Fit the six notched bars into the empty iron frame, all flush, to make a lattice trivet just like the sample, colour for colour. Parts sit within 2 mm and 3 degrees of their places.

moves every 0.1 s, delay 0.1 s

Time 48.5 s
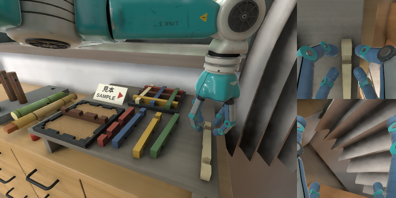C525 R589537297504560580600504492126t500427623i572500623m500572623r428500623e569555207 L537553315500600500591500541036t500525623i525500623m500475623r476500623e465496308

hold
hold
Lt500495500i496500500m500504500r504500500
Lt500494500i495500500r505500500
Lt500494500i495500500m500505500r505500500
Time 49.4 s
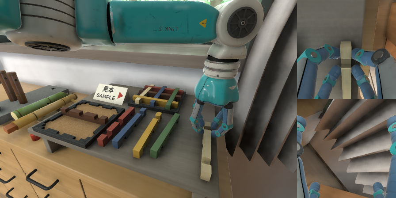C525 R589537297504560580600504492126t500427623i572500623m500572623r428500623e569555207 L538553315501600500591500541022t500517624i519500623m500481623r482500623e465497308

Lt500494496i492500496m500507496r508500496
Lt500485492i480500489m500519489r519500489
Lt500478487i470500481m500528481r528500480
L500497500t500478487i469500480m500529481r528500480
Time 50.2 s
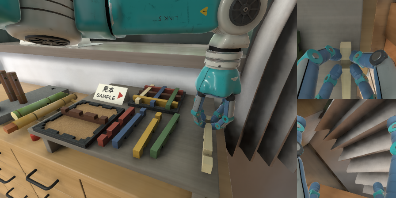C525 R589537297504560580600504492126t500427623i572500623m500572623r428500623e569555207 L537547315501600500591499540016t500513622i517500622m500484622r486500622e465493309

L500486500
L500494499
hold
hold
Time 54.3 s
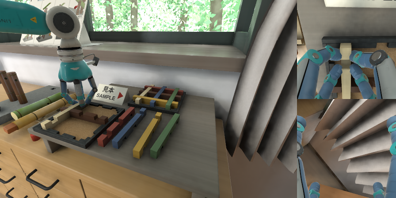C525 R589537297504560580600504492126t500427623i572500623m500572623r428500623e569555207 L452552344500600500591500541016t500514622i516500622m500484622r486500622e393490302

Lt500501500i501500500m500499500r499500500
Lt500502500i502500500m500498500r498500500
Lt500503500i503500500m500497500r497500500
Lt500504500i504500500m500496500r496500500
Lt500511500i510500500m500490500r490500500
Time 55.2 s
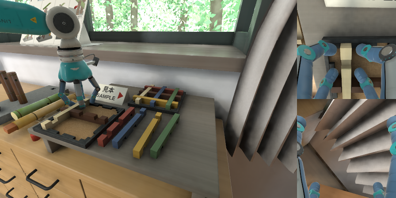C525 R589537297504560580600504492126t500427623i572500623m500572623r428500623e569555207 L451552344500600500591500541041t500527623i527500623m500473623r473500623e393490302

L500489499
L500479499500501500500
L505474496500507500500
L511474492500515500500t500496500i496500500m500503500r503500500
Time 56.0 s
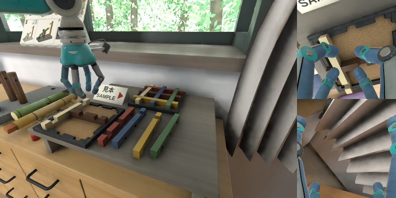C525 R589537297504560580600504492126t500427623i572500623m500572623r428500623e569555207 L462541337500600500600500494024t500520621i518500620m500482620r482500620e397486306

L533499477500546500500t500505502i506500503m500493503r493500503
L533499476500545500500t500503502i506500503m500495503r495500503
L531499477500543500500i508500503
L528499479500540500500
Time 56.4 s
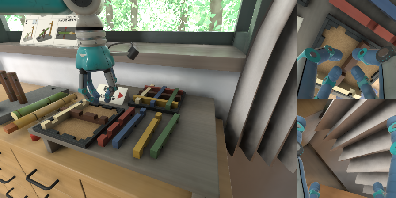C525 R589537297504560580600504492126t500427623i572500623m500572623r428500623e569555207 L476541327500600500573500432030t500522622i521500622m500478622r479500622e407487310

L520499485500529500500
L512499491500518500500
L506499495500509500500
hold
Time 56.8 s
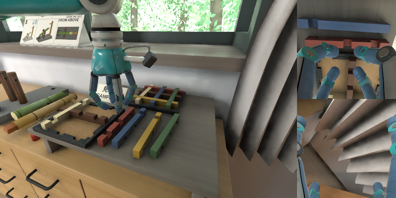C525 R589537297504560580600504492126t500427623i572500623m500572623r428500623e569555207 L484541322500600500541500409033t500523623i523500623m500477623r477500623e412488312

hold
hold
L499508500
L499518500
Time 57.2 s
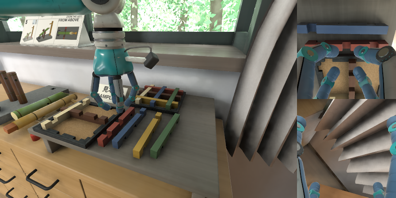C525 R589537297504560580600504492126t500427623i572500623m500572623r428500623e569555207 L484542322500600500540500408033t500523623i523500623m500477623r477500623e412489312

L499522499
L500520499
L500516499
L500511500
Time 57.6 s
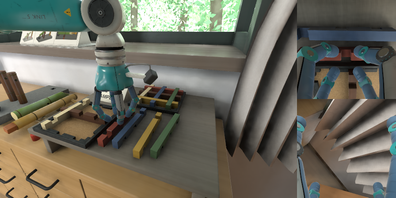C525 R589537297504560580600504492126t500427623i572500623m500572623r428500623e569555207 L484551321500600500540500409033t500523623i523500623m500477623r477500623e413493311

hold
hold
L499499499t500496500i496500500m500504500r504500500
Lt500495500m500505500r505500500
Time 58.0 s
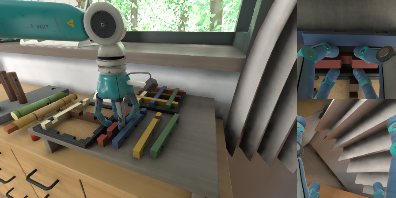C525 R589537297504560580600504492126t500427623i572500623m500572623r428500623e569555207 L484554322500600500541500409033t500523623i523500623m500477623r477500623e413494311

Lt500495500i495500500m500505500r505500500
Lt500495500i495500500m500505500r505500500
Lt500495500i495500500m500505500r505500500
Lt500500499i495500500m500506500r501500500
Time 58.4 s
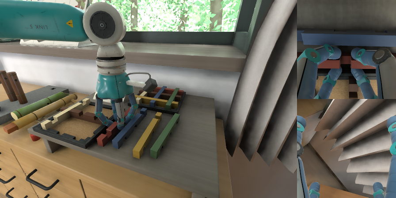C525 R589537297504560580600504492126t500427623i572500623m500572623r428500623e569555207 L484554321500600500541500409021t500517624i518500624m500482624r482500624e412494311

Lt500495498i494500498m500507497r507500497
Lt500486493i482500490m500519489r519500489
Lt500479487i473500481m500528480r529500480
Lt500478486i471500479m500529479r530500479
L500497500r529500480
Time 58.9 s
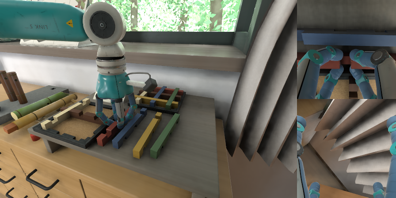C525 R589537297504560580600504492126t500427623i572500623m500572623r428500623e569555207 L484554321500600500541500409016t500515622i515500622m500485623r484500622e412494311

L500489500t500480488
L500480499
L500476499
L500477499
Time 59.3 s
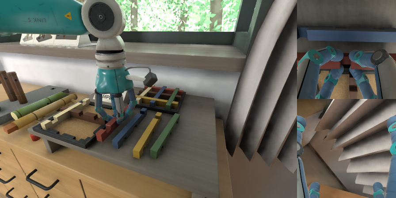C525 R589537297504560580600504492126t500427623i572500623m500572623r428500623e569555207 L484548321500600500541500409016t500514622i515500622m500485623r484500622e412491311

L500485499
hold
hold
L500499500
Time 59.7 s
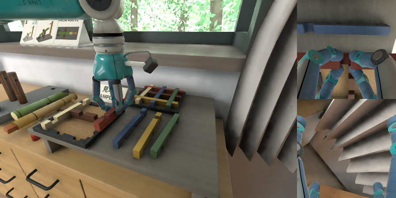C525 R589537297504560580600504492126t500427623i572500623m500572623r428500623e569555207 L484544322500600500541500409016t500514622i515500622m500485623r484500622e412489312

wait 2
L497498502500493500500
L493498505500485500500
L488499510500474500500
L483499514499464500500
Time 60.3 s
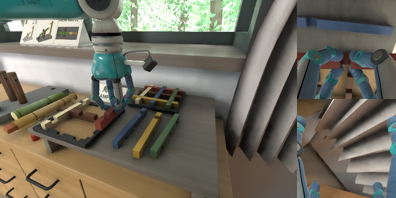C525 R589537297504560580600504492126t500427623i572500623m500572623r428500623e569555207 L482544323500600500555500416016t500514622i515500622m500485623r484500622e410489311

L480499517499458500500
L479498518500454499500
L478499518501453500500
L478499518500454500500
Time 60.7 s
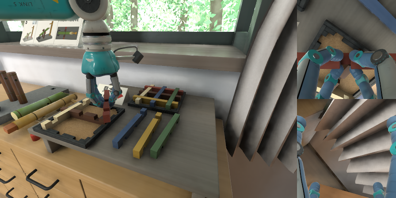C525 R589537297504560580600504492126t500427623i572500623m500572623r428500623e569555207 L473544331501600499594499467016t500514622i515500622m500485623r484500622e403489308

L479500518500456500500
L481501516500460500500
L486502511500470500500
L491501506501481500500
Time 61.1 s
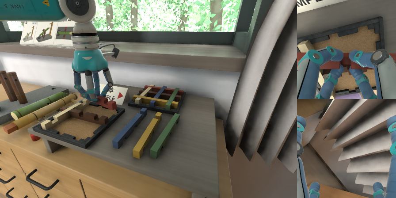C525 R589537297504560580600504492126t500427623i572500623m500572623r428500623e569555207 L464545338500600499595500530016t500514622i515500622m500485623r484500622e399489306

L496499503501491500500
hold
L500499500500500500500
hold
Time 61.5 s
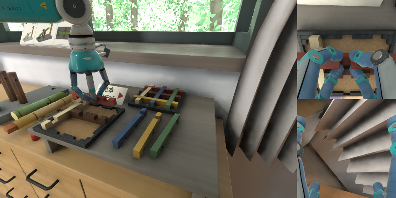C525 R589537297504560580600504492126t500427623i572500623m500572623r428500623e569555207 L463545340500600500591500541016t500514622i515500622m500485623r484500622e399489306

hold
L501502499
L502506499499499501500
L501508499
L500507499
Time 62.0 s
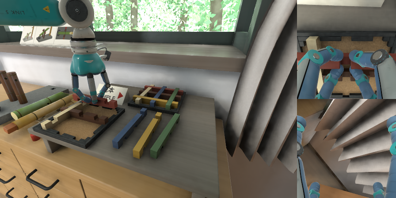C525 R589537297504560580600504492126t500427623i572500623m500572623r428500623e569555207 L463548340499600499591501542016t500514622i515500622m500485623r484500622e400491306

L500508499
L500509500
L500508500
L500505499
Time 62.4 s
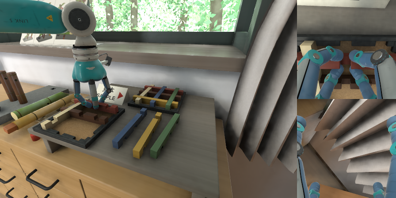C525 R589537297504560580600504492126t500427623i572500623m500572623r428500623e569555207 L463552340499600499591501542016t500514622i515500622m500485623r484500622e400493306

L500502499
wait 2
Lt500490495i484500492m500516491r516500492
Lt500499500i499500500m500501500r501500500
Lt500501500i501500500m500499500r499500500
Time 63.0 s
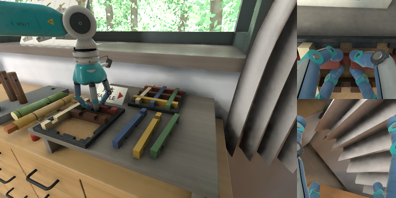C525 R589537297504560580600504492126t500427623i572500623m500572623r428500623e569555207 L463552340499600499591501542019t500516623i516500623m500484623r483500623e400493306

Lt500502500i503500500m500497500r497500500
Lt500503499i503500499m500497499r497500499
Lt500508500i508500500m500492500r492500500
Lt500510500i510500500m500490500r490500500
Lm500492500r493500500
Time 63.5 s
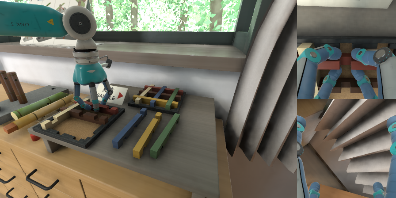C525 R589537297504560580600504492126t500427623i572500623m500572623r428500623e569555207 L463553339499600499591501542028t500520622i521500622m500479623r478500622e400493306

Lt500508501i505500501m500496501
Li501500501r499500501
L500494500t500502500m500501500
L500485500t500495499i495500499m500507498r506500499
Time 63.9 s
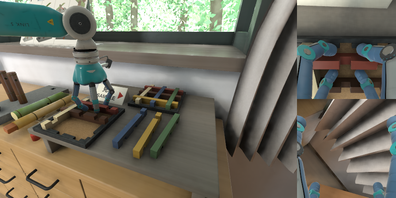C525 R589537297504560580600504492126t500427623i572500623m500572623r428500623e569555207 L463552339499600499591501542043t500529623i527500623m500473624r473500623e400493306

L503477499t500490497i489500496m500512495r511500496
L509472497t500490497i489500495m500511495r512500495
L520477494500501500500t500502501i501500501m500499501r499500501
L532487491t500504502i506500503m500493503r494500503
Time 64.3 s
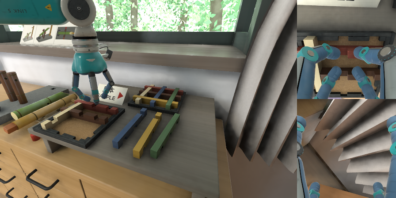C525 R589537297504560580600504492126t500427623i572500623m500572623r428500623e569555207 L466543339499600500591501542023t500520620i517500620m500483619r483500620e403489308

L540496490500501500500
L544499489500502499500t500501501
L544499488
L542498489501501500500
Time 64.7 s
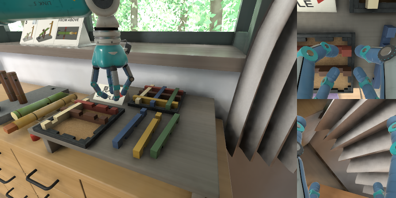C525 R589537297504560580600504492126t500427623i572500623m500572623r428500623e569555207 L484541335500600499592500539035t500525623i524500623m500476623r476500623e417491313

L534498492501501500500
L523498494500501499500
L512498496500501499500
L504499498
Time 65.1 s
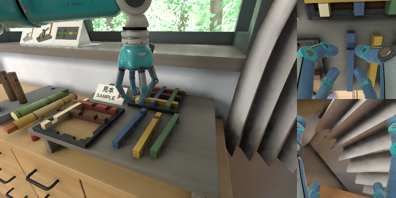C525 R589537297504560580600504492126t500427623i572500623m500572623r428500623e569555207 L497541332500600500592500538036t500525623i524500623m500475623r476500623e427492315

hold
hold
hold
L500508500
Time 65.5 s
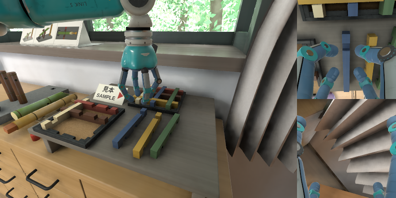C525 R589537297504560580600504492126t500427623i572500623m500572623r428500623e569555207 L498541332500600500593500538036t500525623i524500623m500475623r476500623e427492314

L499518500
L499522499
L500521499
L500516499
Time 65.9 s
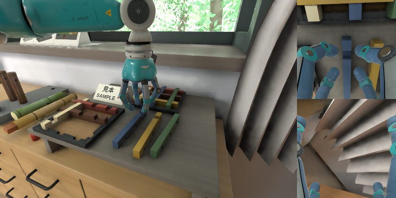C525 R589537297504560580600504492126t500427623i572500623m500572623r428500623e569555207 L497551332500600500593500538036t500525623i524500623m500475623r476500623e427496313

L500510499
L499505500
hold
hold
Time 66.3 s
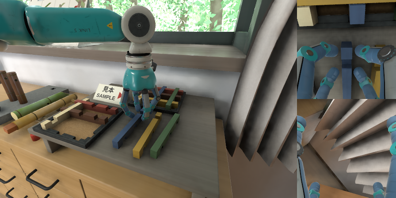C525 R589537297504560580600504492126t500427623i572500623m500572623r428500623e569555207 L497554332501600500593500538036t500525623i524500623m500475623r476500623e427498313

L500498499t500496500i496500500m500503500r504500500
Lt500495500i495500500m500504500r505500500
Lt500495500i495500500r505500500
Lt500495500i495500500m500504500r505500500
Lt500495500i495500500m500504500r505500500
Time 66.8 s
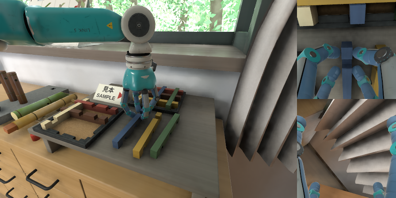C525 R589537297504560580600504492126t500427623i572500623m500572623r428500623e569555207 L497554332501600500593500538026t500519623i519500623m500479623r481500623e427498313

Lt500495500i495500500m500504500r505500500
Lt500499500i499500500m500504501r506500500
Lt500499499i497500499m500501500r502500499
Lt500491495i485500493m500512494r513500493
Lt500482490i474500484m500523485r524500484
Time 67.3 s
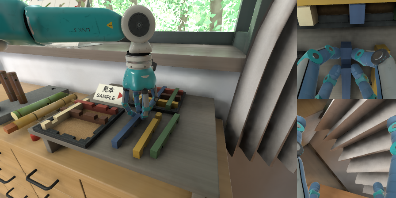C525 R589537297504560580600504492126t500427623i572500623m500572623r428500623e569555207 L497554332501600500593500538022t500517623i518500624m500482624r483500624e427498313

L500498499t500478486i468500477m500530479r530500478
L500489499t500479487i470500478m500528481
L500480500i470500479r529500480
L499476500t500480488
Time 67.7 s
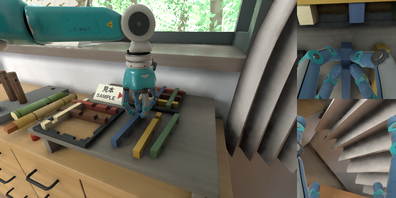C525 R589537297504560580600504492126t500427623i572500623m500572623r428500623e569555207 L497551332501600500593500538017t500514622i516500623m500484622r485500622e427496313

L500477499
L500485499
hold
hold
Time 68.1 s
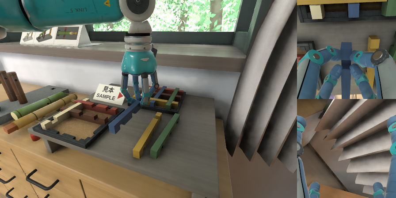C525 R589537297504560580600504492126t500427623i572500623m500572623r428500623e569555207 L497544332501600500593499538017t500514622i516500623m500484622r485500622e427493314

hold
L497499498500506500500
L493499497500515500500
L486499495500527500500
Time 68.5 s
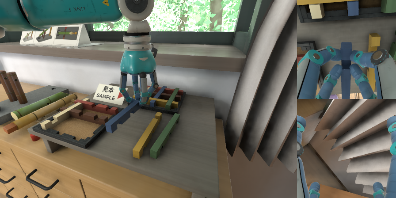C525 R589537297504560580600504492126t500427623i572500623m500572623r428500623e569555207 L496544331501600500596500528017t500514622i516500623m500484622r485500622e425492314

L481498493500538500500
L478498492501544500500
L477499491501547501500
L476499491500548501500
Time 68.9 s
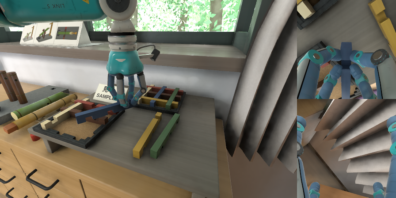C525 R589537297504560580600504492126t500427623i572500623m500572623r428500623e569555207 L487544328500600500594500465017t500514622i516500623m500484622r485500622e416490313

L477499492500548500500
L476499492500548500500
L476498491500548501500
L477498491500548501500
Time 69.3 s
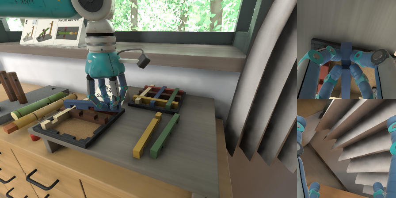C525 R589537297504560580600504492126t500427623i572500623m500572623r428500623e569555207 L476544324500600500546500411017t500514622i516500623m500484622r485500622e405486310

L477499492500549501500
L477499492500549500500
L477499492500548500500
L476499491500548501500
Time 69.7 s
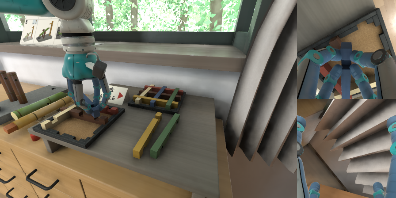C525 R589537297504560580600504492126t500427623i572500623m500572623r428500623e569555207 L466544321500600500474500403017t500514622i516500623m500484622r485500622e396483305

L476499491500548501500
L478500492500546500500
L480502493500542500500
L485502495500532501500
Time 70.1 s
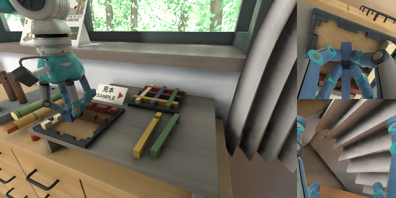C525 R589537297504560580600504492126t500427623i572500623m500572623r428500623e569555207 L456544317500600499419499442017t500514622i516500623m500484622r485500622e387479300

L491500497501520500500
L495499498500510500500
L498499499
hold
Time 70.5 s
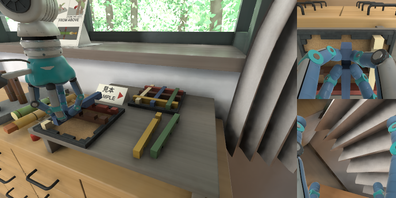C525 R589537297504560580600504492126t500427623i572500623m500572623r428500623e569555207 L454545316499600499409499459017t500514622i516500623m500484622r485500622e385478298

hold
L500502499500499500500
L500506499499499500500
L500508499
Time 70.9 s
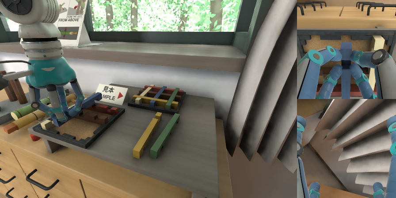C525 R589537297504560580600504492126t500427623i572500623m500572623r428500623e569555207 L454546316499600499409499458017t500514622i516500623m500484622r485500622e386479298

L500508500
L500508500
L500508499
L500507499
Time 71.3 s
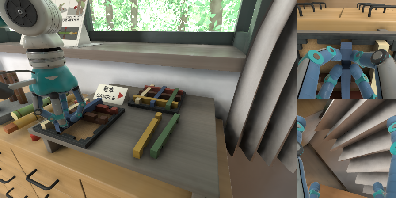C525 R589537297504560580600504492126t500427623i572500623m500572623r428500623e569555207 L454551316499600498409499458017t500514622i516500623m500484622r485500622e386482299

L500505500
L500502500
Lt500481489m501528481r528500481
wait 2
Lt500490495i483500491m501515492r516500492
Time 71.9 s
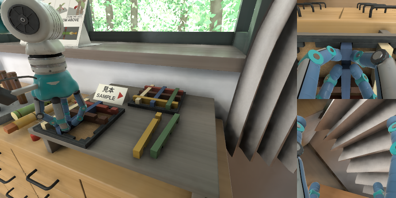C525 R589537297504560580600504492126t500427623i572500623m500572623r428500623e569555207 L454552316499600498409499458017t500514622i516500623m500484622r485500622e386482299

Lt500500499i499500500m500501500r501500500
Lt500501500i501500500m500499500r499500500
Lt500502500i503500500m500497500r497500500
Lt500503500i503500500m500496500r497500500
Lt500508500i509500500m500491500r491500500
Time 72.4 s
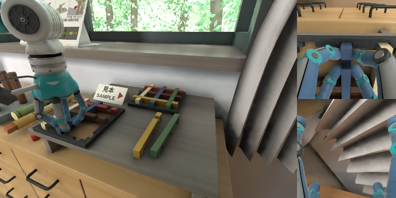C525 R589537297504560580600504492126t500427623i572500623m500572623r428500623e569555207 L454552316499600498409499458023t500518623i519500623m500481622r482500623e386482299

Lt500510500i510500500m500490501r489500500
Li507500500m500494501r492500500
Lt500504500i503500500r496500500
hold
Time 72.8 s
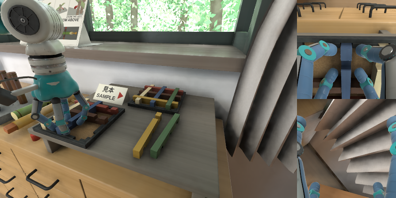C525 R589537297504560580600504492126t500427623i572500623m500572623r428500623e569555207 L454552316499600498409499458041t500527623i527500623m500473623r473500623e386483299

L500493500t500500501
L500483500
L502475500500495500500
L507473500500487500500
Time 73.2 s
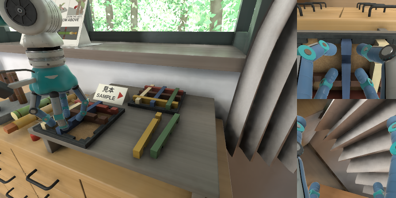C525 R589537297504560580600504492126t500427623i572500623m500572623r428500623e569555207 L454546316499600498411499455041t500527623i527500623m500473623r473500623e386480299

L514479501500477500500t500497499i497500499m500504499r503500499
L522490503500465500500t500493497i490500497m500510497r509500497
L526497504500457500500t500498499i497500499m500503499r502500499
L528499505500454500500t500495498i493500497m500507497r507500498e524508515
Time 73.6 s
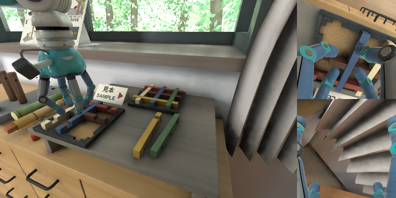C525 R589537297504560580600504492126t500427623i572500623m500572623r428500623e569555207 L463541318500600498442498418030t500522622i521500621m500479622r478500621e393481304

L529499505500452500500t500502502i504500502m500497502r497500502e527507515
L529499504500452500500
L528499503500452500500
L528498504500452500500i502500501
